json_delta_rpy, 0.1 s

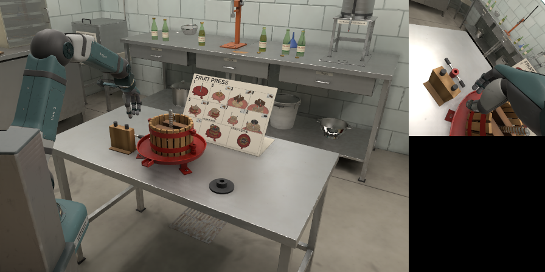R 653 -136 185, -7 0 -100, 97 -22 -7, 28, tips 15 25 124, 21 68 126, 4 68 125. Base. Camera -631 -428 716, 90 0 -44, 0 -100 1

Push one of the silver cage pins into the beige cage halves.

{"arm": {"position": {"x": 5.2, "y": 8.2, "z": -7.1}, "rotation": {"roll": -0.1, "pitch": -0.7, "yaw": 0.5}}}
